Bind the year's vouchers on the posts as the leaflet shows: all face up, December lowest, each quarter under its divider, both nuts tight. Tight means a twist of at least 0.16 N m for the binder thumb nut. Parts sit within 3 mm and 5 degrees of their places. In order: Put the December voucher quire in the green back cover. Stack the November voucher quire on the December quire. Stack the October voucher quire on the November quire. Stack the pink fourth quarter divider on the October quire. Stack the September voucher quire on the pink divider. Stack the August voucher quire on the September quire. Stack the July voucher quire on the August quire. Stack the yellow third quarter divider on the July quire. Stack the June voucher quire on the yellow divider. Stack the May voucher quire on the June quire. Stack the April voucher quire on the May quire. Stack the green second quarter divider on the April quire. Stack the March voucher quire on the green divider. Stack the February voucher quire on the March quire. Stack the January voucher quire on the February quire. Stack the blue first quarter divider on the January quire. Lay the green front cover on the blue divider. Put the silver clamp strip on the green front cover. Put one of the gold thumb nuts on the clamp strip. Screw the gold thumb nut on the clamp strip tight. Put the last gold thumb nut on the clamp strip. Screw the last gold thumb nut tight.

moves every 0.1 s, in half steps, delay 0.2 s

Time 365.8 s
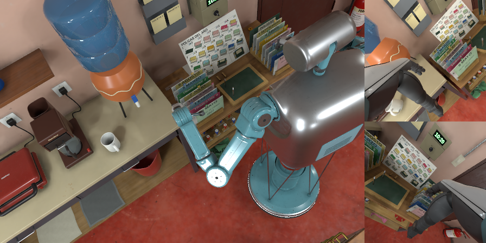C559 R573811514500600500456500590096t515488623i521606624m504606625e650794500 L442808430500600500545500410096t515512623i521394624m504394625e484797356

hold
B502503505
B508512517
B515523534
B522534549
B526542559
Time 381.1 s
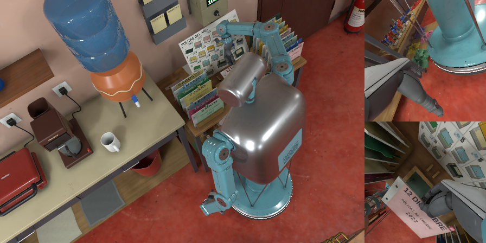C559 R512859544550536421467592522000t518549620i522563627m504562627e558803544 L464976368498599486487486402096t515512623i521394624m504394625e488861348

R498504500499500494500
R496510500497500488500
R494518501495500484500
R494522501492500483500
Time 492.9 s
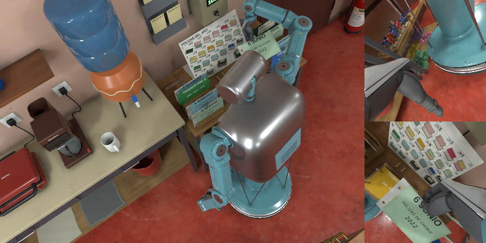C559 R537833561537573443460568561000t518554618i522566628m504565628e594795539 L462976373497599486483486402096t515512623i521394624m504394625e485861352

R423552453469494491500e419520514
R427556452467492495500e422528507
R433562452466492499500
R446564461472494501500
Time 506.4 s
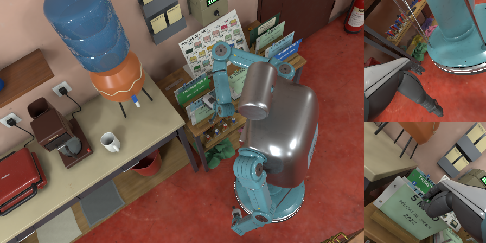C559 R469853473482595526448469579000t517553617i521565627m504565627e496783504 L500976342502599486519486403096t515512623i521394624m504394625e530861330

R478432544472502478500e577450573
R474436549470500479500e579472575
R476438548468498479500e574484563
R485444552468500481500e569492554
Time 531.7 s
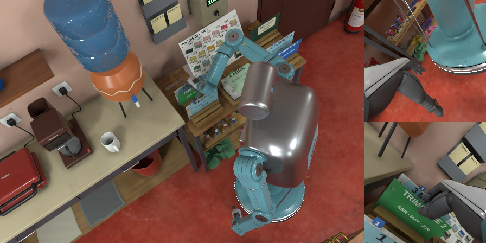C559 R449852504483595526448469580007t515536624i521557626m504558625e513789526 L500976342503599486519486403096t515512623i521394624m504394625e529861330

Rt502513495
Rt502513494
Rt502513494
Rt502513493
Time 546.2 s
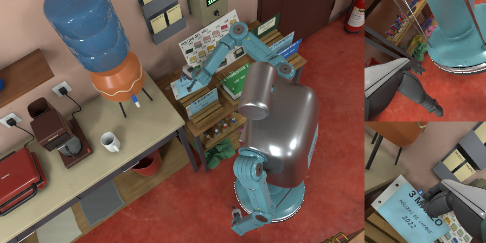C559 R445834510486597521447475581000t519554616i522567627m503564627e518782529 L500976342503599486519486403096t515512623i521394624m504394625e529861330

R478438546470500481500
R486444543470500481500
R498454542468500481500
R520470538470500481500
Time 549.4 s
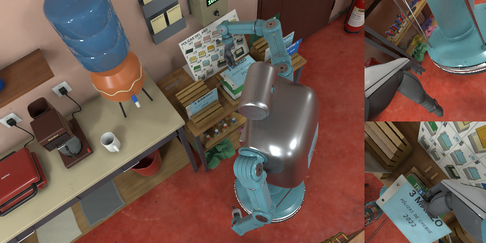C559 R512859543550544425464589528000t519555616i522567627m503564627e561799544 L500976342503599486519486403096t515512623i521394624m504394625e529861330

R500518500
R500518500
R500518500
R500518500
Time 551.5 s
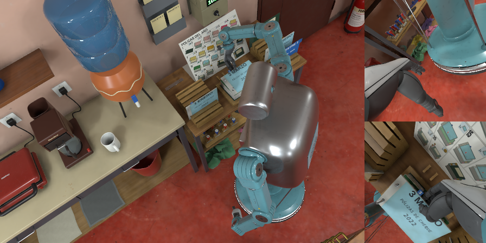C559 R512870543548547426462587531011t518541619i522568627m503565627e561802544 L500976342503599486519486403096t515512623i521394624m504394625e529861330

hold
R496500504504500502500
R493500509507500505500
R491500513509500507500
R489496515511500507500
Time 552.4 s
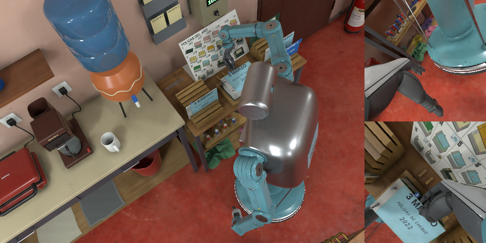C559 R510868547545557431457581539012t517539620i522567627m503564627e563800544 L500976342503599486519486403096t515512623i521394624m504394625e529861330

R513404513529508505500t498493504
R526418526529500511500t498494503
R535436535530494517500
R538452539528490520500t500498501
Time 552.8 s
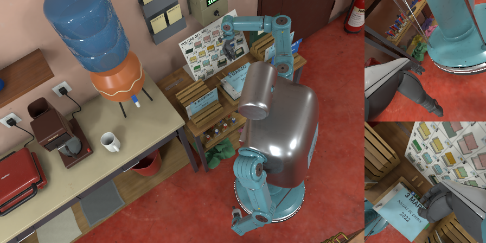C559 R510849549538573443455568557017t516533623i522567627m503564627e573794543 L500976342503599486519486403096t515512623i521394624m504394625e529861330

R540462539526486522500
R540468539526484522500t500499500
R540470541526484524500
R538472539526484522500e564512472
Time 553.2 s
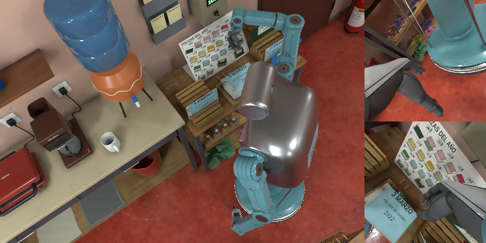C559 R518838558530588463442548566021t515530624i522567627m503564627e587792540 L500976342502599486519486403096t515512623i521394624m504394625e529861330

R531478531522486518500
R522486522515490513500
R513492513
hold
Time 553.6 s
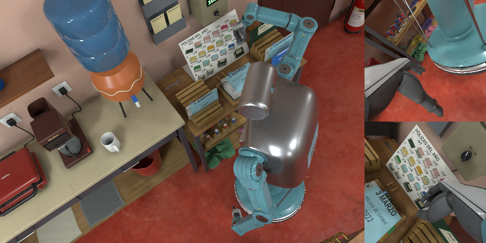C559 R525832567518597483429525566021t515529624i522567627m503564627e600794534 L501976342503599486519486403096t515512623i521394624m504394625e530861330

R500500500500500500500
hold
B501500498
B505501489
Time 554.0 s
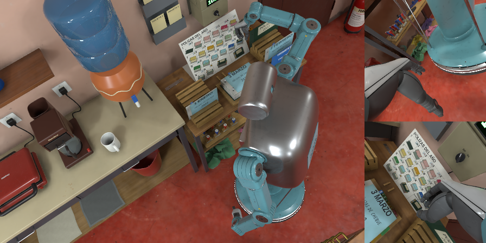C559 R527831568516598486427521565021t515529624i522567627m503564627e602794532 L500976342503599486519486403096t515512623i521394624m504394625e530861330

B512503473
B520505456
B525506445
B527506442
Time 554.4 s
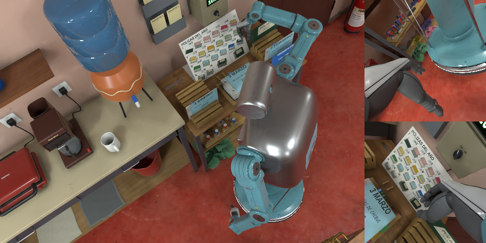C559 R531831570515598486430521568021t515529624i522567627m503564627e605794531 L496976345502599486515486402096t515512623i521394624m504394625e524861331

B524505446
B519504457
B512502474
hold
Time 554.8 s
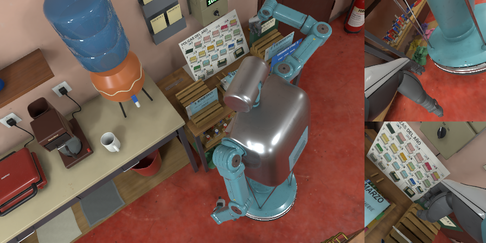C559 R548831575513598483442521579021t515529624i522567627m503564627e614794524 L475976359500599486498486401096t515512623i521394624m504394625e501861341

hold
hold
hold
hold
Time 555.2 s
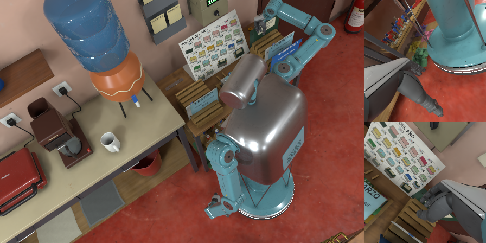C559 R553831576512598483446521581021t515529624i522567627m503564627e617794522 L470976363499599486493486401096t515512623i521394624m504394625e495861344

hold
R520502500507500505500t501501500i499491498m501494498
R544504502515500511500t501504500
R566504502521500514500
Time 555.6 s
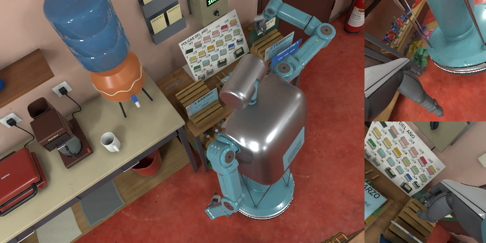C559 R553831575512598483446521581021t515529624i522567627m503564627e617794522 L470976363499599486494486401096t515512623i521394624m504394625e496861344

R579506503526500518500t500504500
R581510503528500520500t500502500e551534405
R578514501530500519500t500503499i500496499m500498499e543544400
R568526496530500519500t500501500i500499500m500499500e531550403
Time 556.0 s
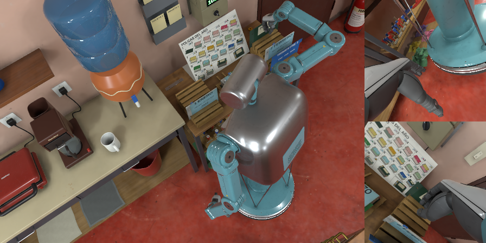C559 R565832577502600497445504583010t515533624i521558625m504558625e627797507 L470976363499599486494486401096t515512623i521394624m504394625e496861344

R555536489528500520500t500502500i500498500m500499500
R535540485522500516500t500507498i500496498m500498499
R519538484515500511500t499500500i500501500m500501500
R505524491509500505500t500499501
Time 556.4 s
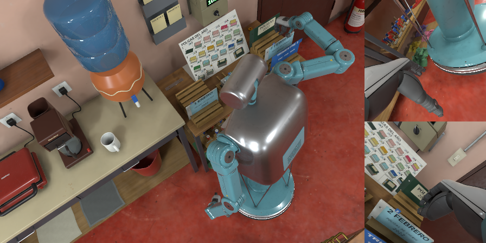C559 R579837576488597519446478581007t515535624i521556625m504557625e634807487 L470976363499599486494486401096t515512623i521394624m504394625e496861344

hold
hold
hold
hold
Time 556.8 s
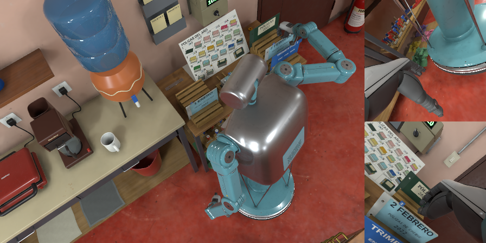C559 R581843575483595526447469579006t515536624i521557625m504558625e634812480 L470976363499599486494486401096t515512623i521394624m504394625e496861344

hold
R502500500
hold
R502502498
hold
R500500500
hold
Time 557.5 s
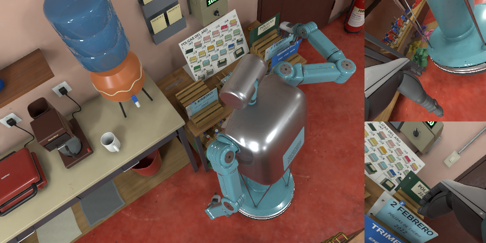C559 R581843574483595526447469579006t515536625i521557625m504558625e634812480 L470976363499599486494486401096t515512623i521394624m504394625e496861344

R498506502
R496520504
R496528504
R498526502
R498524500
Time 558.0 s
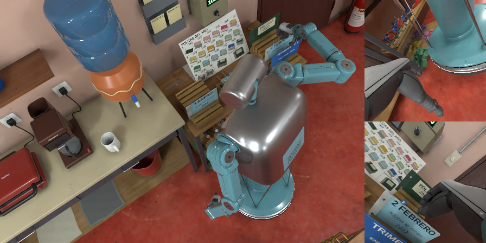C559 R580845575483595526447469579006t515536625i521557625m504558625e634812480 L470976363499599486494486401096t515512623i521394624m504394625e496861344

R500524500
R500524500e500496502
R500520500e502490502
R500518500e502486504
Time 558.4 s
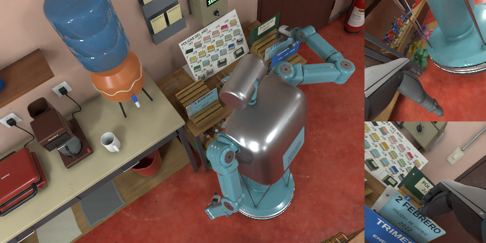C559 R580851575483595526447469579006t515536625i521557625m504558625e634813480 L470976363499599486494486401096t515512623i521394624m504394625e496861344

R500516500e502486502
R502514498e504486500
R504514496e504486498
R503512494e504488496
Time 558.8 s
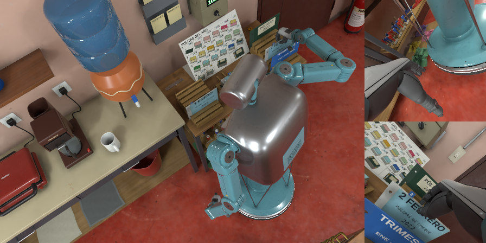C559 R580854575483595526447469579006t515536625i521557625m504558625e634811481 L470976363499599486494486401096t515512623i521394624m504394625e496861344

hold
hold
hold
Rt503519493
Rt503520492
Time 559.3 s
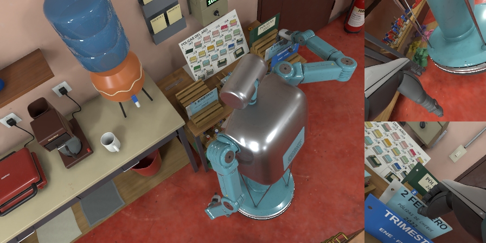C559 R581856574483595526447469579007t515536625i521558625m504558625e635808480 L470976363499599486494486401096t515512623i521394624m504394625e495861344

Rt503519491
Rt503519490
Rt503518490
Rt503518489
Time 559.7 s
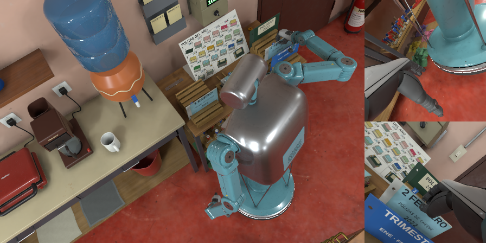C559 R581856574483595526447469579000t517547621i521562626m504562626e635808480 L470976363499599486494486401096t515512623i521394624m504394625e495861344

Rt503518489
hold
Rm500494498
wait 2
R502486498e504482498
R505472491e507462493
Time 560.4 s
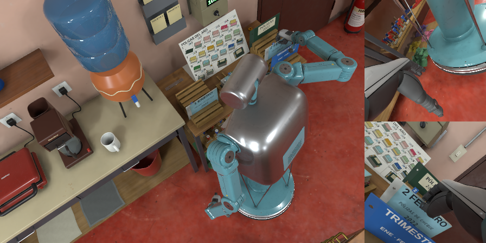C559 R581857574483595526447469579000t518550619i521563627m504563627e635808480 L470976363499599486494486401096t515512623i521394624m504394625e496861344

R507452491e507458491
R504440496498502500500e505466493
R495428507492502497500e501468514
R486422519485500489500
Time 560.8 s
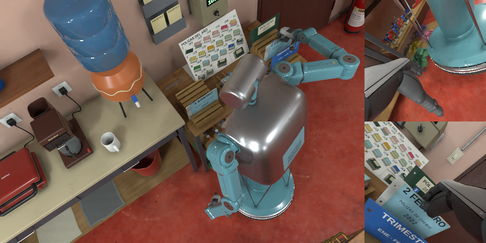C559 R582849573483595526447469579000t518552618i521565627m504564628e636803479 L470976363499599486494486401096t515512623i521394624m504394625e496861344

R475426530478500484500
R467432539472500480500
R464436542468500479500
R463438540468500479500
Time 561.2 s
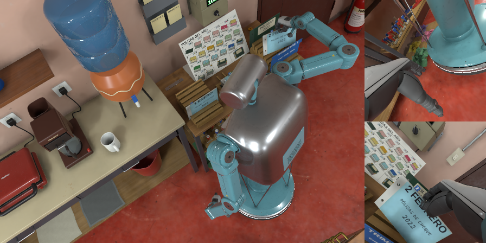C559 R579834577491599514446484582000t519553617i521566627m504563627e635794487 L470976363499599486494486401096t515512623i521394624m504394625e496861344

R461446532470500479500
R454456520470500479500t501512493
R446474503470500479500
R439492488470500479500
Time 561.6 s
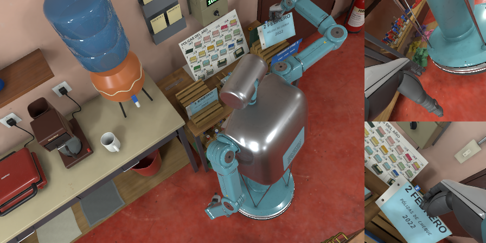C559 R571822583507599490445512583000t519553617i521566627m504563627e625786510 L470976363499599486494486401096t515512623i521394624m504394625e496861344

R431512470470500479500
R424528455468500479500
R421534445470500479500
R419536445470500479500
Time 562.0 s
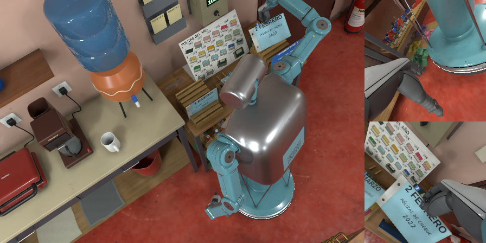C559 R558821579521592468449538577000t519553617i521566627m504563627e611788527 L470976363499599486494486401096t515512623i521394624m504394625e496861344

R419538445470500479500e424522547
R419538445468500481500e419524540
R420536443470500481500e419524534
R422544443468500481500e418526528
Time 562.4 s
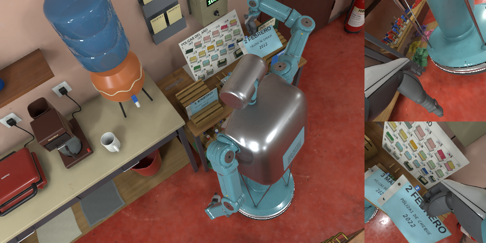C559 R541829566534579449457562566000t519553617i521566627m504563627e596794537 L470976363499599486494486401096t515512623i521394624m504394625e496861344

R423548445468496485500e420524521
R427554446469494489500e427520515
R435562450467492493500e431522510
R441568453470492497500
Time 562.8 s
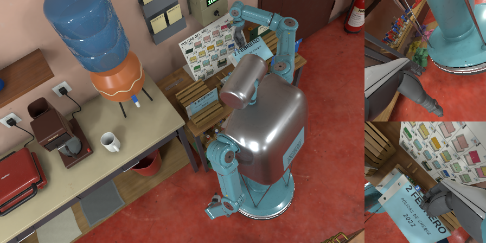C559 R525838554544560433465580548000t519553617i521567627m504563627e579799543 L470976363499599486494486401096t515512623i521394624m504394625e496861344

R452572462474492500500
R467568473482494502500
R483552486490496501500
R495534494
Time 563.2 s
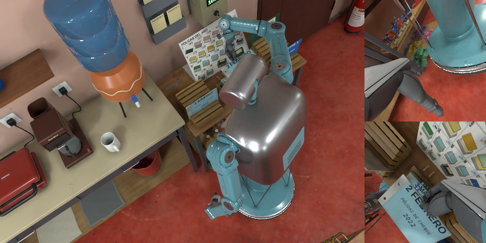C559 R514851544550544425464589528000t519553617i521567627m504563627e565805545 L470976363499599486494486401096t515512623i521394624m504394625e496861344

R500516500
hold
R500500500
hold
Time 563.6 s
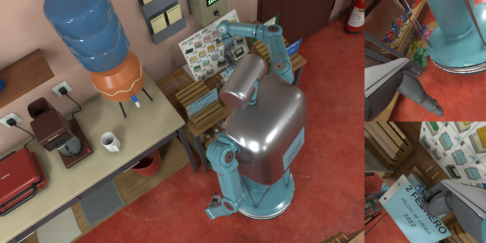C559 R512858543551542425464590525000t519553617i521567627m504563627e562809544 L470976363499599486494486401096t515512623i521394624m504394625e496861344

R500502500
R500506500500500502500
R500510500
R500514502500500504500
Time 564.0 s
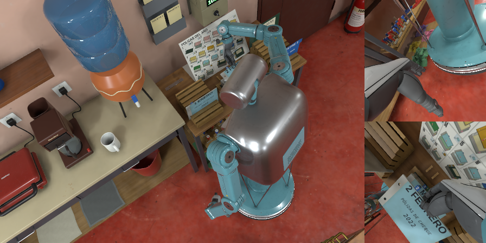C559 R512858543551542425464590526000t519553617i521567627m504563627e562809544 L470976363499599486494486401096t515512623i521394624m504394625e496861344

R500520502499500506500
R500522500
R500520500500500502500
R500520500500500502500
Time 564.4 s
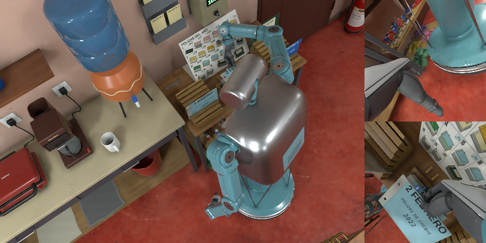C559 R512862543549544425461588525000t519553617i521567627m504563627e563810544 L470976363499599486494486401096t515512623i521394624m504394625e496861344

R500520500
R500520500
R500520500
R500516498
